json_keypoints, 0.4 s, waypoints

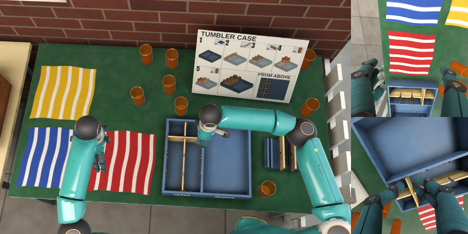R 509 35 144, 0 1 -100, -82 57 0, 20, tips 0 -19 145, 12 18 146, -12 18 147. L 527 402 228, 0 1 -100, 96 -28 0, 126, tips 0 75 145, 12 -74 147, -12 -74 147. Base. Camera 151 222 1461, 33 -7 -94, -23 -97 -1
{"right": {"points": [509.0, 34.0, 263.9, 525.6, 23.5, 143.8, 492.7, 46.3, 143.9], "thumb": [0.0, -19.3, 145.2], "index": [11.5, 17.8, 146.3], "middle": [-11.5, 17.8, 146.7]}, "left": {"points": [527.5, 401.5, 347.5, 597.3, 381.7, 227.3, 457.2, 422.9, 227.8], "thumb": [0.0, 75.1, 145.5], "index": [11.5, -74.1, 146.5], "middle": [-11.5, -74.1, 146.5]}, "base": [0.0, 0.0, 0.000]}

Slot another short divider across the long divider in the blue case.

{"right": {"points": [460.6, -63.5, 263.7, 469.3, -80.4, 143.5, 450.8, -44.9, 143.9], "thumb": [0.0, -19.7, 145.7], "index": [11.5, 17.7, 146.4], "middle": [-11.5, 17.7, 146.8]}, "left": {"points": [527.4, 401.5, 347.8, 597.3, 381.7, 227.6, 457.1, 423.0, 228.1]}, "base": [0.0, 0.2, 0.000]}
